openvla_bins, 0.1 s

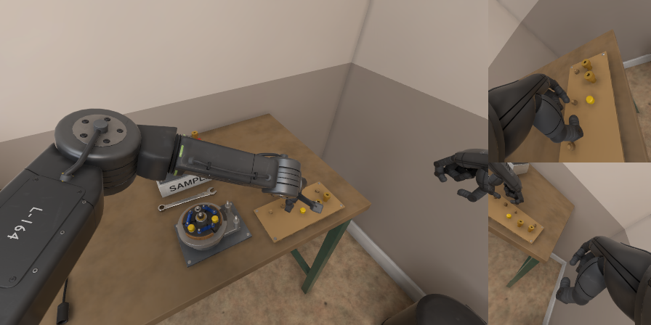R 415 52 457, 0 73 68, -34 -64 69, 14, tips 14 21 90, 14 58 92, 6 37 62, -8 34 55, -18 33 50. L 131 107 603, 0 74 68, -52 58 -63, 14, tips 14 -21 90, 14 -58 92, 6 -37 62, -8 -34 55, -18 -33 50. Base. Camera 542, 0 -73 -68

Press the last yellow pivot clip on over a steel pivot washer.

128 128 128 128 128 128 44 128 128 128 128 128 128 128 128 128 128 128 128 128 128 128 133 130 130 128 129 129 44 128 128 128 128 128 128 128 128 128 128 128 128 128 128 128 128 128 128
